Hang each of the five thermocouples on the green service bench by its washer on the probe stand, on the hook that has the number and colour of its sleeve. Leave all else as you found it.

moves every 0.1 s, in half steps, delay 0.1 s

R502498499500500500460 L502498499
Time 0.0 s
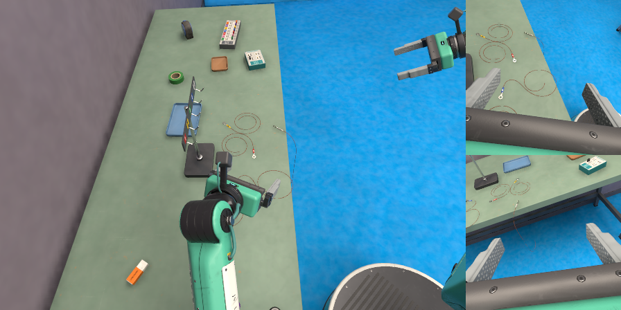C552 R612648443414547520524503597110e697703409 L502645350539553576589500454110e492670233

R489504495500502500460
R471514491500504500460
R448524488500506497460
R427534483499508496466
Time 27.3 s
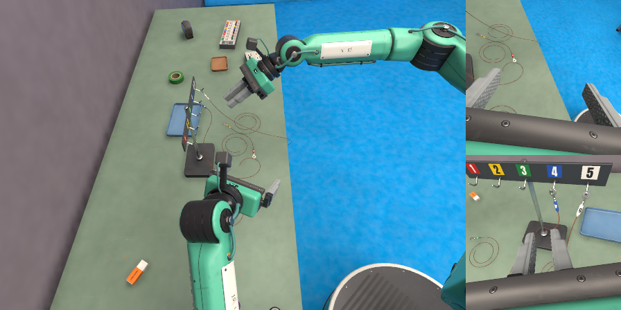C552 R489650413423555469463499593020e626625429 L502645350539552576589500454110e492669232

R570536488507468483500
R565536488509468481500
R562536491510468483500
R555536491511468485500
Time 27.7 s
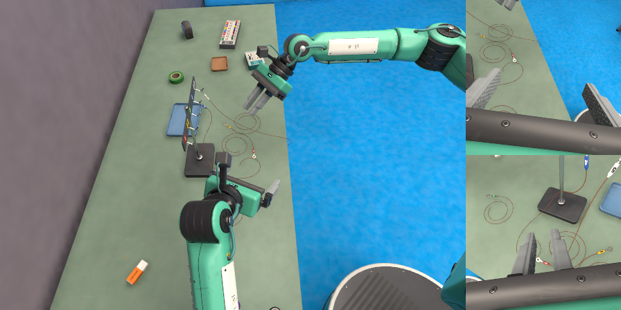C552 R503658411439567457442500581020e631627431 L501645350539552576589500454110e492669232

R548536491512468486500
R537536494514468485500
R530536494514468485500
R521534495515470487500
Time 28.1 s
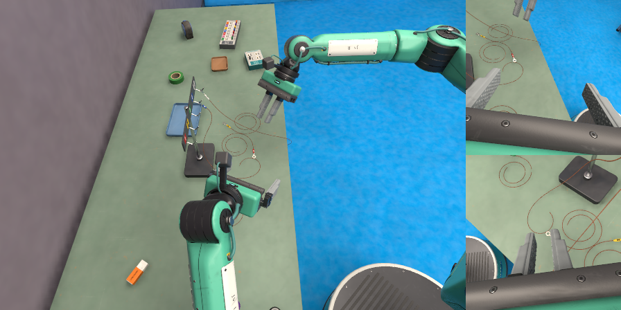C552 R511665410455576452426499568020e630628431 L502645350539552576589500454110e492669232

R513534498516470489500
R505534497516470491500
R498534497516470491500
R488534501519468492500
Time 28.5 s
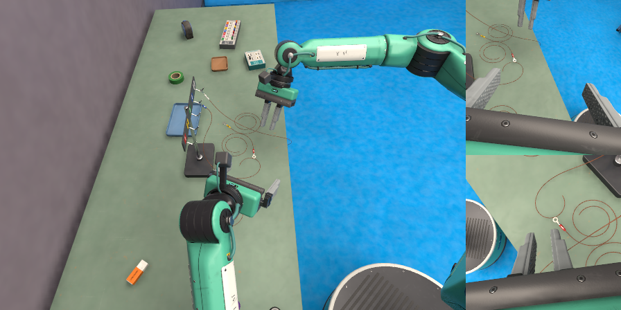C552 R514674409475585453412500547020e619629425 L501645350539552576589500454110e492669232

R481534501519468492500
R477536499518470495500
R477538499519470496500
R478540501519470496500
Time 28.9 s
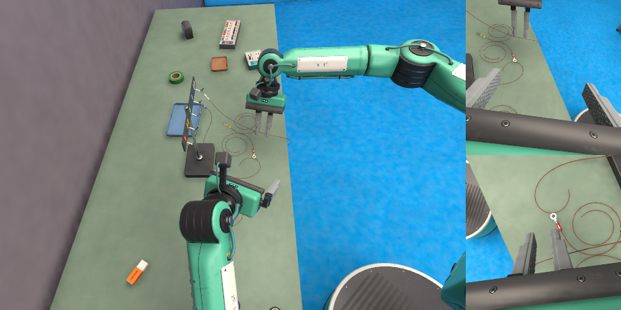C552 R509682409490592461403500525020e606630414 L501646350539552576589500454110e492669232

R478540501519470496500
R483540500519472499500
R489538498516476501500
R496534498511484502500
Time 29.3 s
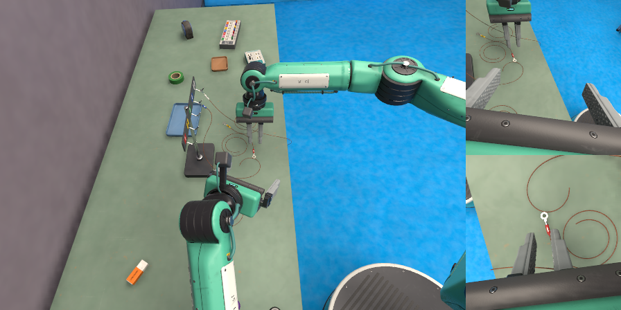C552 R504691408499596472400500503020e596633404 L501646350539552576589500454110e492669232

R500530497507490500500
R503516498504494499500
hold
hold
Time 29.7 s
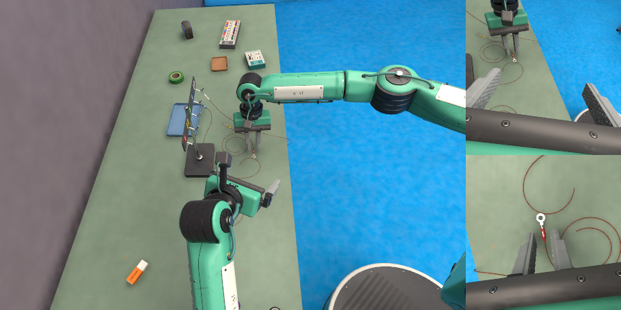C552 R503697408501597477400500496020e594635402 L501646350539552576589500454110e492669232

hold
R504498499500500500493
R503502498
R505504494
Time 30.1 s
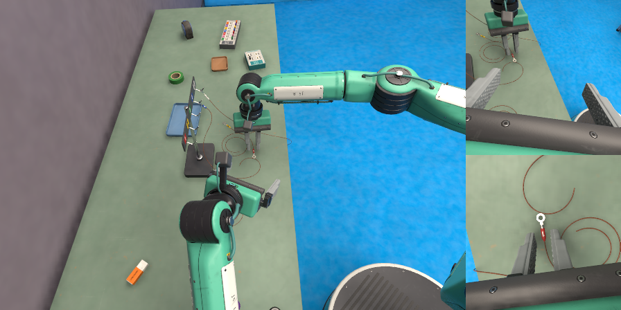C552 R503697408501597477400500496020e594635401 L501645350539552576589500454110e492669232

R506504491500500503500
R505504494
R505504497
R504506499
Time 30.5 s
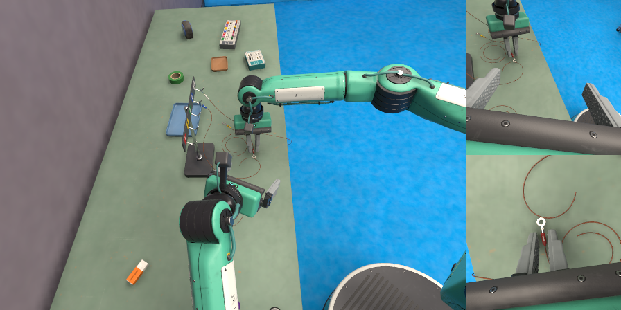C552 R503698407500597477400499496013e595636403 L502645350539552576589500454110e492669232

R504506499
R504504499
R504504499
R504504499
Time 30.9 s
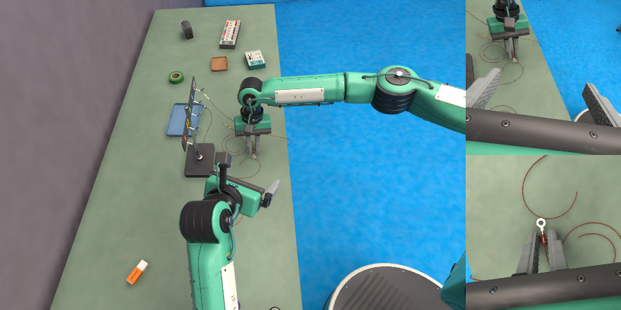C552 R503700407500597477400499496013e595636403 L501645350539552576589500454110e492669232

R504498499
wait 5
R503500498
R503500498500500500487
hold
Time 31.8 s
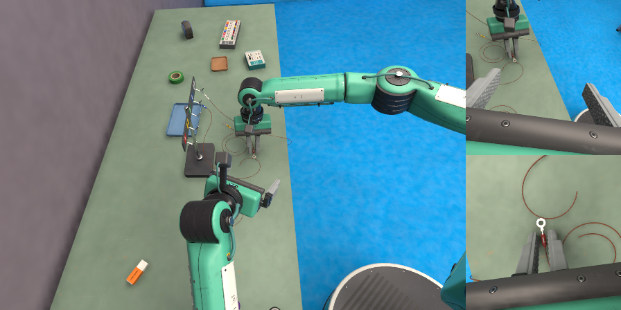C552 R503700407501597477400500496012e595637402 L502645350539552576589500454110e492669232

R503502498
hold
hold
hold
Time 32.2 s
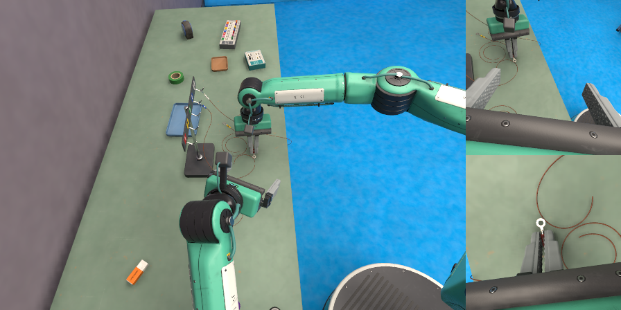C552 R503700407501597477400500496005e595637402 L502645350539552576589500454110e492669232

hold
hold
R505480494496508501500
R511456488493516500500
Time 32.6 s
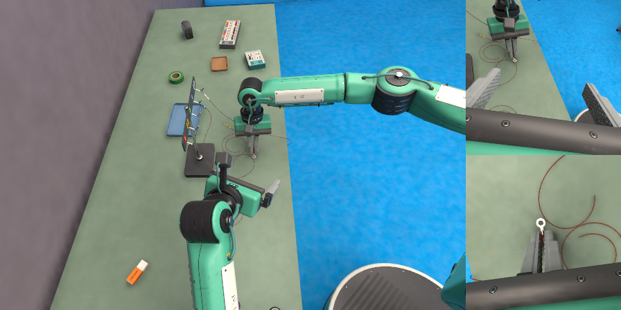C552 R503700407501597477400500496005e595637402 L501646350539552576589500454110e492669232

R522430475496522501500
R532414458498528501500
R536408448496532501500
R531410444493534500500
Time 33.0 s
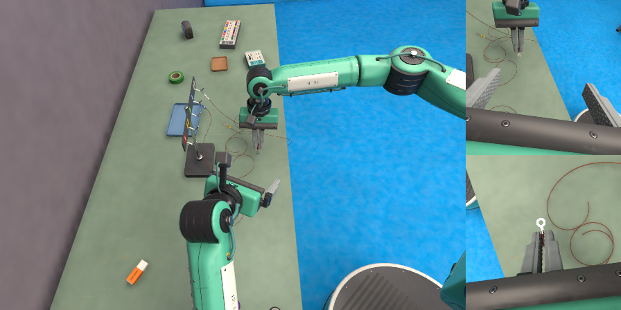C552 R509682399494596474402499518005e606626414 L502645350539552576589500454110e492669232

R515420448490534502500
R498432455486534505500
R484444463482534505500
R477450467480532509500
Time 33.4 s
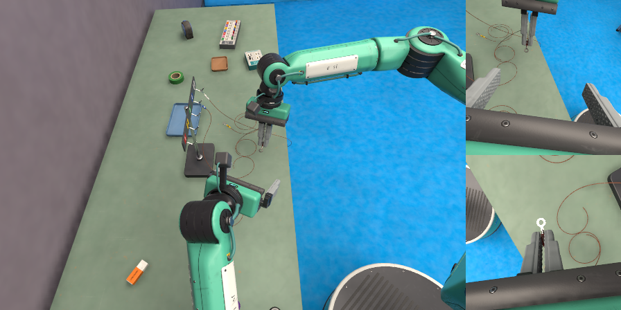C552 R509669390486594469408499540005e610620417 L501645350539552576589500454110e492669232

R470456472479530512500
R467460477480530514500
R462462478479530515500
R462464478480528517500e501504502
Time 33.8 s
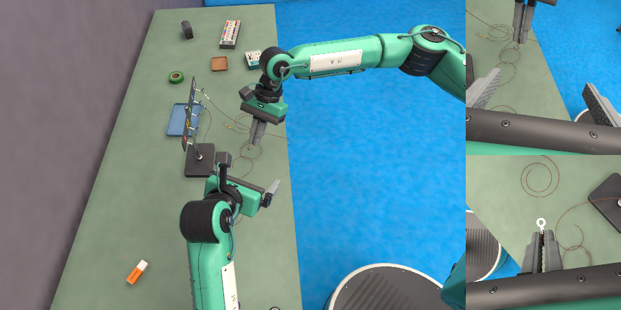C552 R501659384468585459422500562005e611619418 L501645350539552576589500454110e492669232

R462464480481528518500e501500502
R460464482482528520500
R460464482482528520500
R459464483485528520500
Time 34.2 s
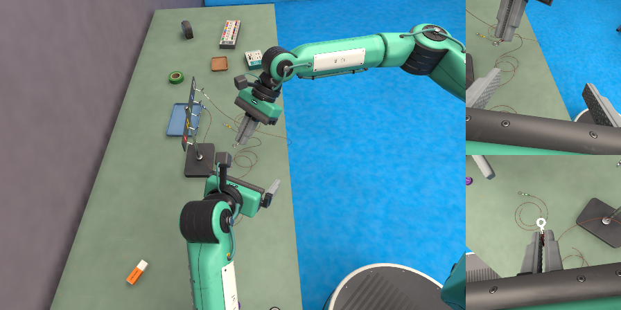C552 R493652380450576457434500575005e612619419 L501645350539552576589500454110e492669232

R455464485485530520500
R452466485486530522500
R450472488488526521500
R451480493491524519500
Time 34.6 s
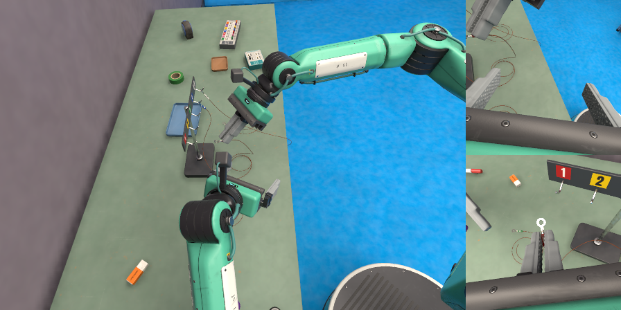C552 R480645376429561463454500589005e611618417 L501645350539552576589500454110e492669232

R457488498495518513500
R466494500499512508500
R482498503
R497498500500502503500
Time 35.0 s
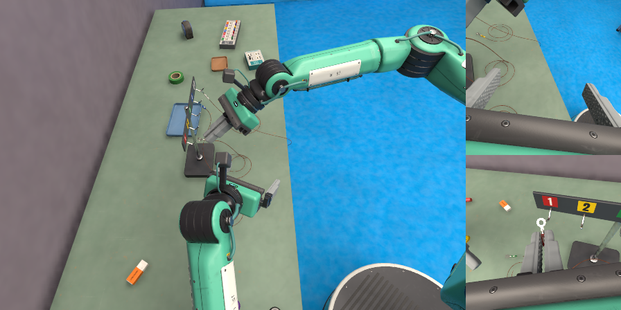C552 R472644376422555469463500593005e607617414 L501646350539552576589500454110e492669233

hold
hold
hold
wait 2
R500504500
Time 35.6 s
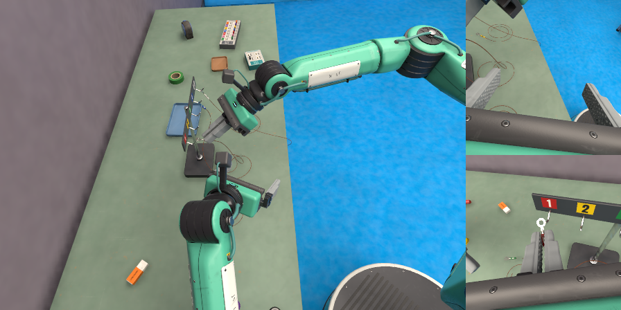C552 R472644376422554469463500593005e607617414 L501645350539552576589500454110e492669233

R497510500
R496512501
R496508501
R497506500
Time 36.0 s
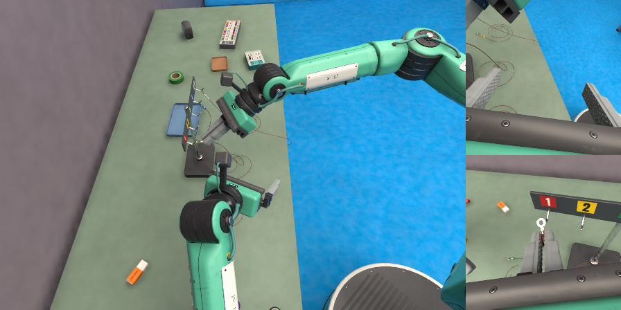C552 R471646377422554469463500593005e606619413 L501646350539552576589500454110e492669233

R497506500
R497506500
R497506500
hold
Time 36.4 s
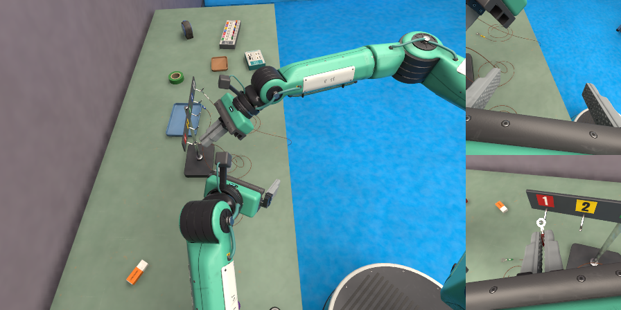C552 R470648377422554469463500593005e605620412 L501645350539552576589500454110e492669233

R503500500
hold
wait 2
R503498498500500500515
hold
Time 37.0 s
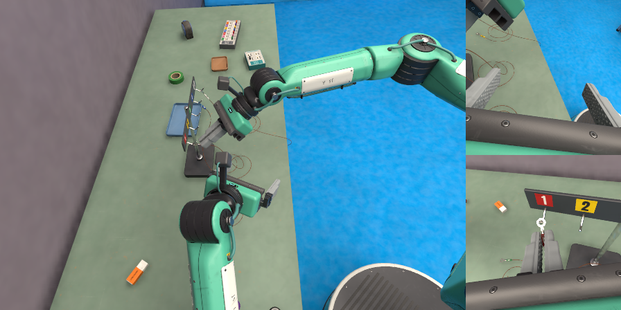C552 R469648377422554469463500593005e604621412 L501645350539552576589500454110e492669233

hold
hold
hold
hold
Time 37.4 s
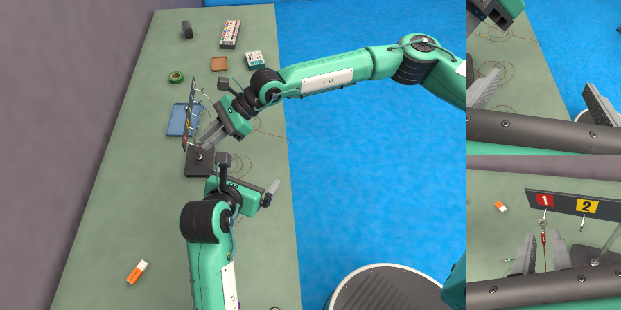C552 R469648377422554469463500593020e604621412 L501645350539552576589500454110e492669233

hold
hold
hold
hold
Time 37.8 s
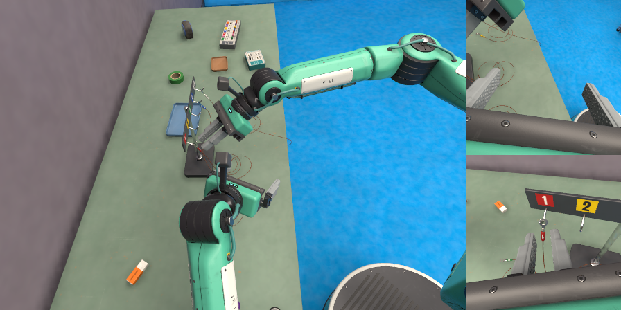C552 R469648377422554469463500593020e604621412 L501645350539552576589500454110e492669233

hold
hold
hold
hold
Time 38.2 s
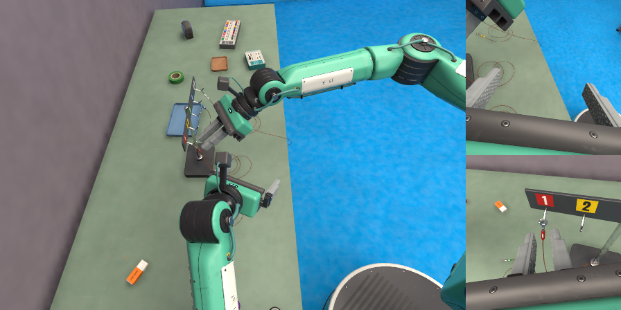C552 R469648377422554469463500593020e604621412 L501645350539552576589500454110e492669233

hold
R521496512500506500500
R538496527500514500500
R550500550500522500500
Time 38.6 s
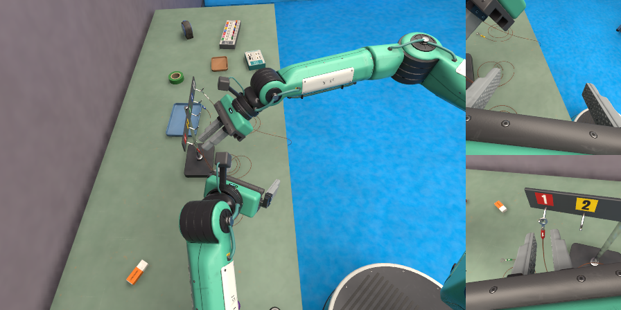C552 R470648377422555471465500594020e606619413 L501646350539552576589500454110e492669233

R550508568500530500500
R542514581500534500500
R533516585499536498500e527446503
R528518585499536498500
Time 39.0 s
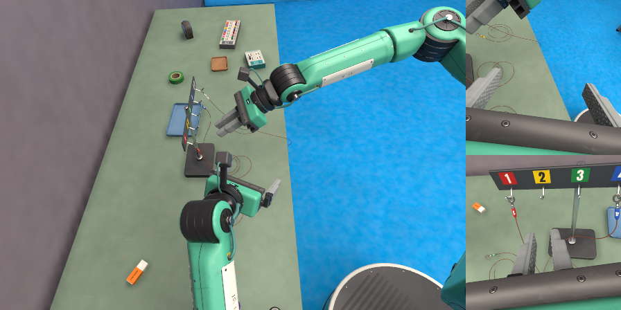C552 R481651394417554490488500599020e618604419 L502645350539552576589500454110e492669232

R528518585500536497500
R528522585500536497500
R529520587500536500500
R528522585500536500500e510512510
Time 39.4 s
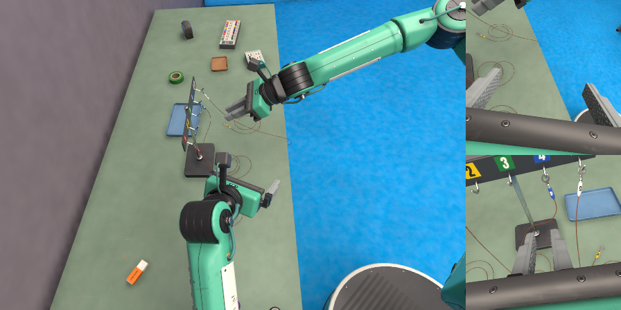C552 R485654410417555510511500599020e621601420 L501645350539552576589500454110e492669232

R528522585499538498500e505512507
R524526579500538497500e495520503
R518538571502536499500e486530500
R504560554500534500500e468544493
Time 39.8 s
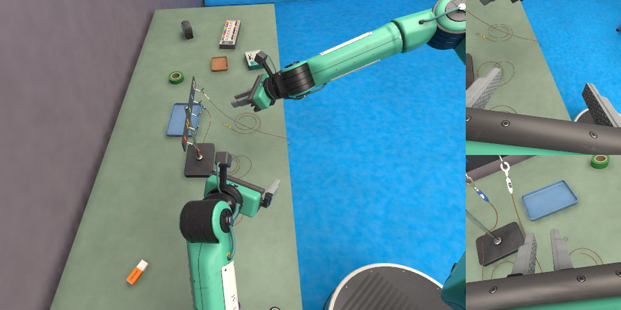C552 R491661430424556534541500591020e622605422 L502645350539552576589500454110e492669232

R490580539500532500500e451558483
R479592519502528499500e437572473
R475592506500524500500e438574468
R474586498501518502500e446568465
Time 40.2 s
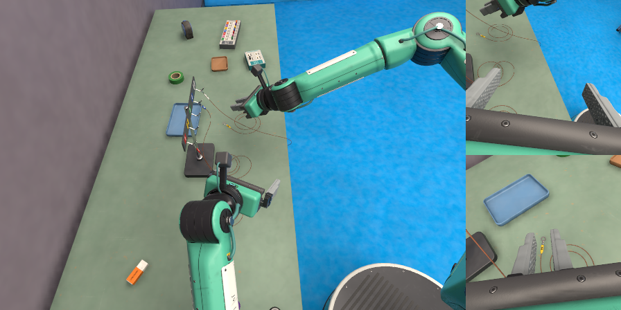C552 R488676437433556549559500581020e614615419 L501646350539553576589500454110e492669232

R482574498501510502500
R489556498500504500500
R494534499500502500500
R499516498
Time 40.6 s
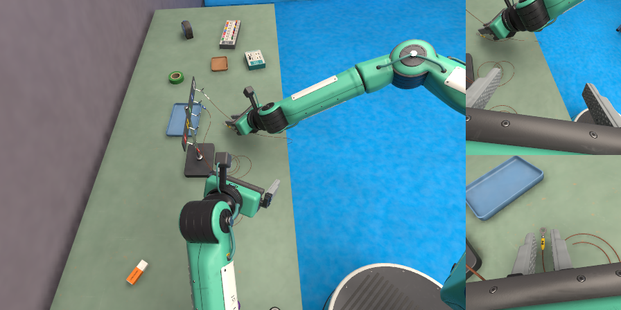C552 R483694438438556555566500575020e605628413 L501646350539553576589500454110e492669232

hold
R503498500
hold
hold
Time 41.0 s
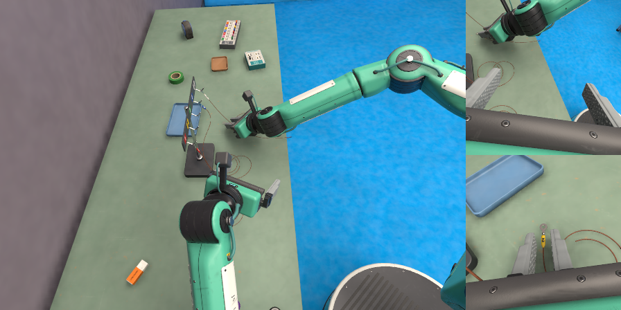C552 R483695437438556555566500575020e604629413 L501645350539552576589500454110e492669232

hold
R502498499
hold
hold
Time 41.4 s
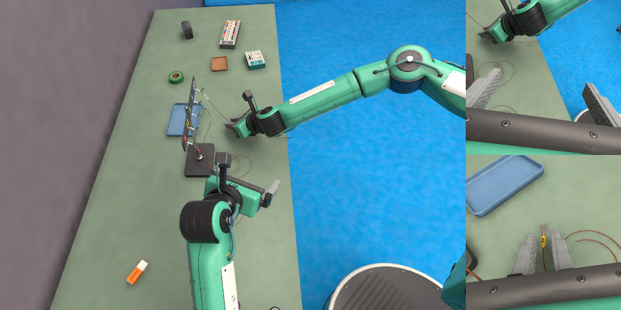C552 R483695437438556555566500575020e604629413 L501645350539552576589500454110e492669232

hold
hold
R501498502500500500494
R500500503
R498502501
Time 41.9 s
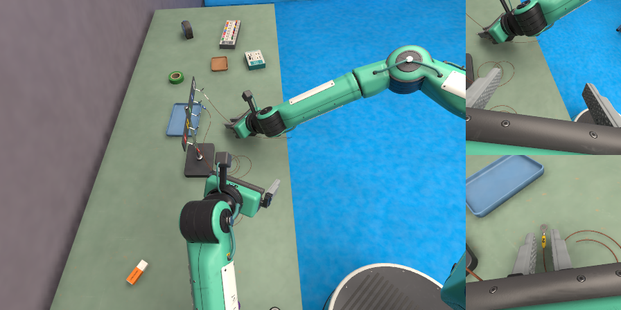C552 R483695438438556555566500575014e604630412 L501645350539552576589500454110e492669232

R498504501
R497502502
R497502502
R498502501
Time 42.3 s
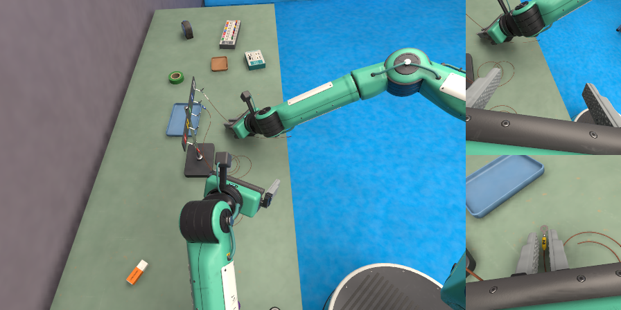C552 R482696438438556555566500575014e603631412 L501645350539552576589500454110e492669232

R500504500
R503504500
R504506499
R504506499
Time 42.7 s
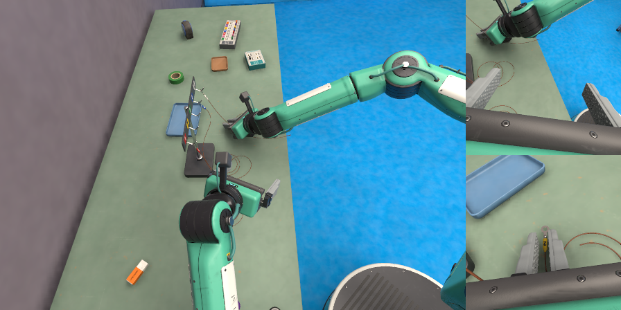C552 R481698439438556555566500575014e602632411 L501645350539552576589500454110e492669232

R504504499
R503498500
hold
hold
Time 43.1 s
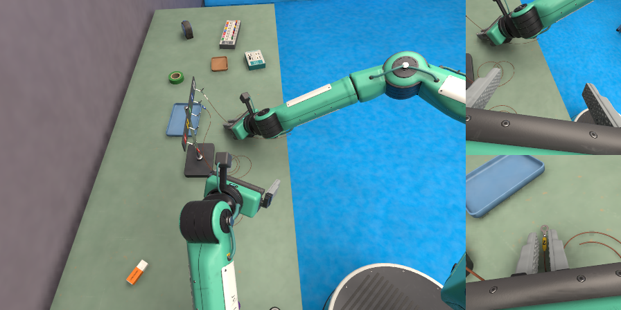C552 R481698439438556555566500575014e603632411 L501646350539552576589500454110e492669232

hold
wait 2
R503500498
R503500498500500500486
hold
